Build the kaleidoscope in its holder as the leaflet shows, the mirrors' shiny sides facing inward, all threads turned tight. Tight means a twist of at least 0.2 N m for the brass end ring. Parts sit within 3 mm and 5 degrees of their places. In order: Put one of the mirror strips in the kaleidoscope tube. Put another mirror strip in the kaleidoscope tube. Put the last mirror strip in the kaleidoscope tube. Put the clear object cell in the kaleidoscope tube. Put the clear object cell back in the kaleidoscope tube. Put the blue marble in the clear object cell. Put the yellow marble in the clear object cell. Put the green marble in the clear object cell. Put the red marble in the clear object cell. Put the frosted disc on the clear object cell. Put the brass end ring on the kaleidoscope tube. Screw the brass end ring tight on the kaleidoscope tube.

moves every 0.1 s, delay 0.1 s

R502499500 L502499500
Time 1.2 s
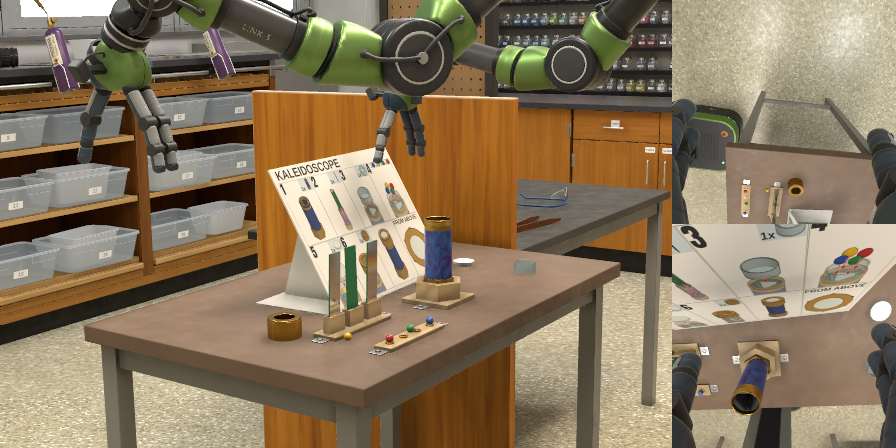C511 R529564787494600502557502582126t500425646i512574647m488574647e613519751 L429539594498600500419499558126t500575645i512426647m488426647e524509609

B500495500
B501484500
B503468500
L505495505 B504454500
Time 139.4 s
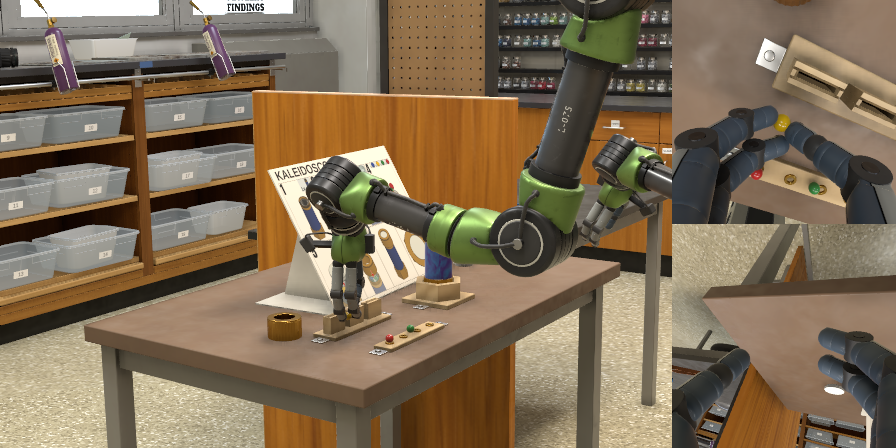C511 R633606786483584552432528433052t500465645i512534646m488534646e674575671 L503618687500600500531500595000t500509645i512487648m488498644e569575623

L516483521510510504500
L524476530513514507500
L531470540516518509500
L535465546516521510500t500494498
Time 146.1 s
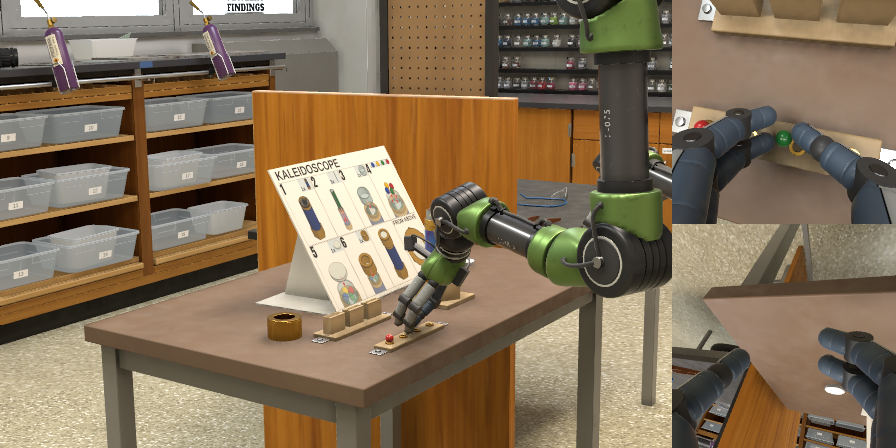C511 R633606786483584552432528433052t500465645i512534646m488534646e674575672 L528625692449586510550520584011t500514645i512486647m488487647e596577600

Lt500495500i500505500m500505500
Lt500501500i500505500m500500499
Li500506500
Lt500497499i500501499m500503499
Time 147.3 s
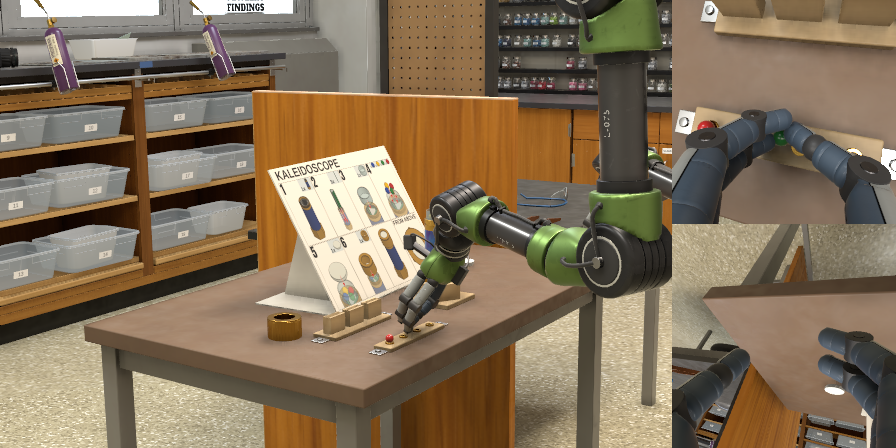C511 R633606786483584552432528433052t500465645i512534646m488534646e674575672 L528624692449586509550521584000t500509645i512497644m488487647e596578600

L501475499t500499500i500497502m500508498
L501481499i500497501m500508497
L500489499m500507497
hold
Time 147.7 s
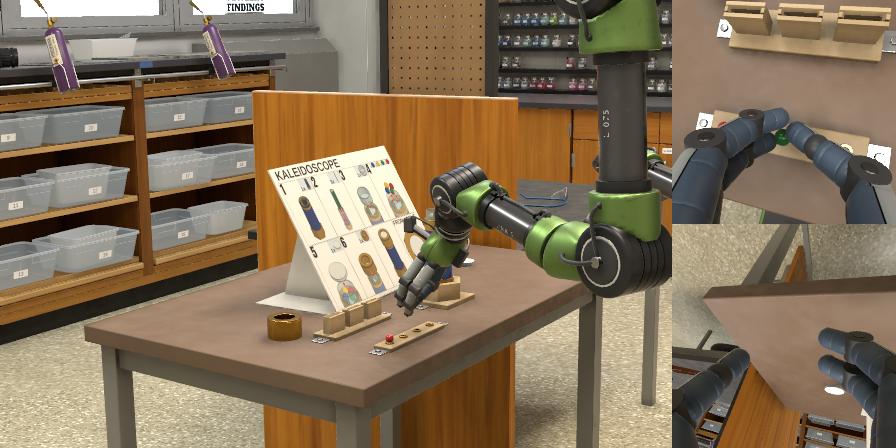C511 R633606786483584552432528433052t500465645i512534646m488534646e674575672 L528616692449586509551521584002t500510646i512495645m488488647e595578601

hold
hold
L502495504501502499500
L504490509502505497500
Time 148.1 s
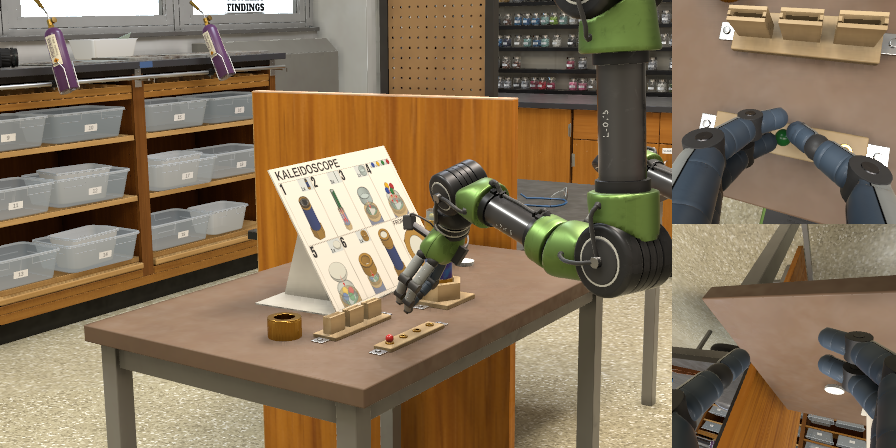C511 R633606786483584552432528433052t500465645i512534646m488534646e674575672 L528615691449586509551521584003t500511646i512494645m488488647e595578601

L507481519504511494500
L509473528506516491500
L512464537507521490500
L514458543507524491500t500496498
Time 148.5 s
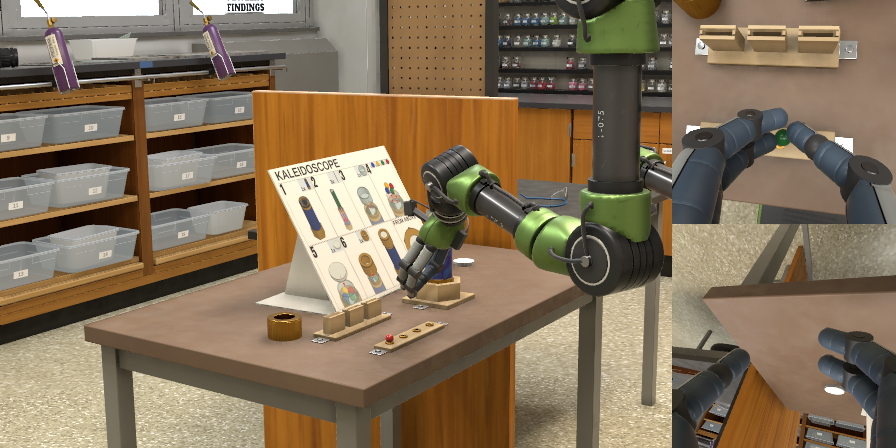C511 R633606786483584552432528433052t500465645i512534646m488534646e674575672 L531609699458588520563513577003t500511646i512494645m488488647e593578605

L515455547507525493500t500495498i500501500
L516455548507525495500t500494497m500507497
L517454549506525497500i500502499m500508496
L517455549506525498500t500493497i500502499m500509496
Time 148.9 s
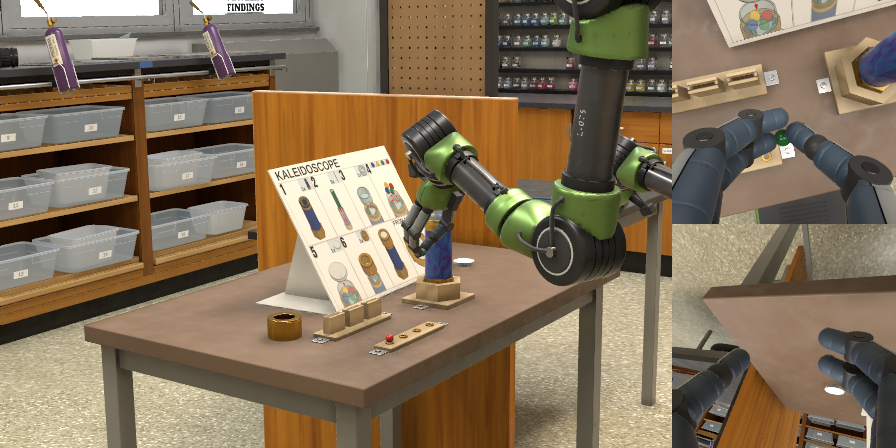C511 R633606786483584552432528433052t500465645i512534646m488534646e674575672 L536594715473589537583501556002t500510645i512495645m488488647e583577618

L517460551506524500500t500497499i500501500m500508497
L518467552507524501500t500496499
L518477553507523502500t500498500i500498501m500507498
L518486552507521502500
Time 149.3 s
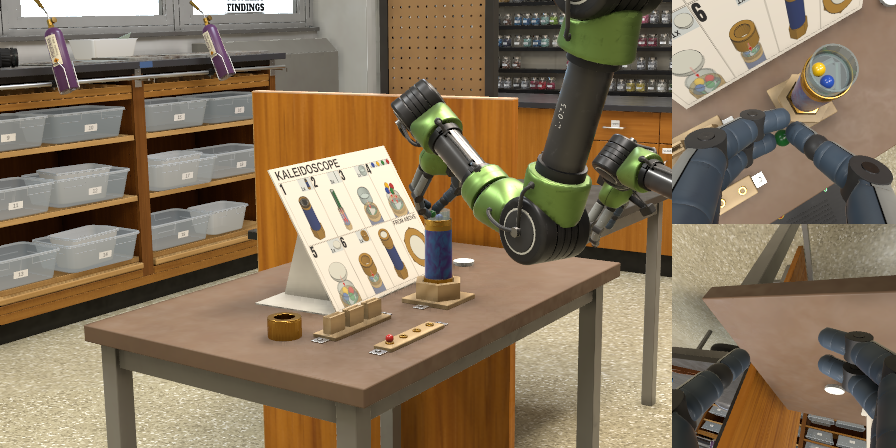C511 R633606786483584552432528433052t500465645i512534646m488534646e674575671 L542581734486586549595499530001t500510645i512496645m488488647e574573634

L515496545506517502500t500497499m500506498
L513502535505513502500t500496498
L508505521t500495498i500501500m500507498
L505504510502504500500t500496498m500505498
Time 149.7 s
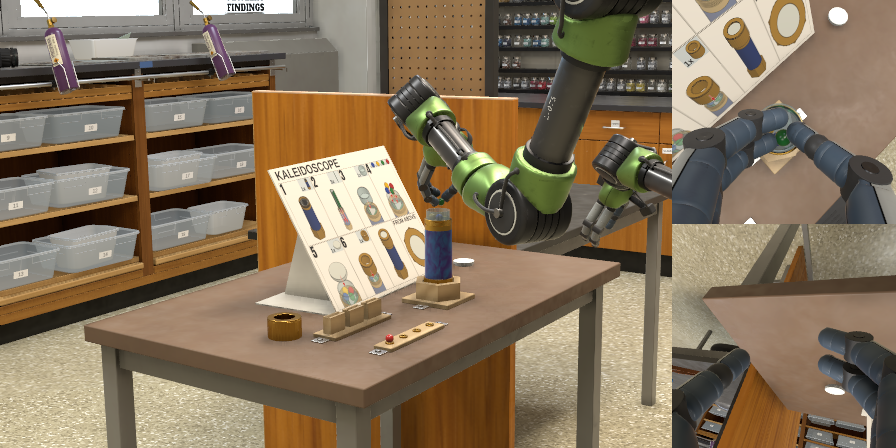C511 R633606786483584552432528433052t500465645i512534646m488534646e674575671 L548579749494582557599500510002t500511646i512494645m488488647e570569645

Lt500499500i500501500m500502499
L500501499t500501500i500499500m500499500
Lt500503500i500497500m500498500
L500500499t500504500i500495500m500497500
